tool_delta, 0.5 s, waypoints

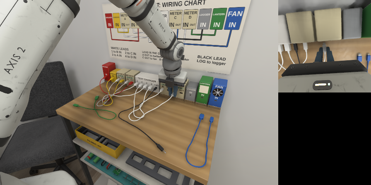R 142 348 583, 13 96 23, 86 1 -50, 12. Base. Camera 398, -2 50 87, 100 5 0

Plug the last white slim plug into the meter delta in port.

R504501500500500500488 B500500500
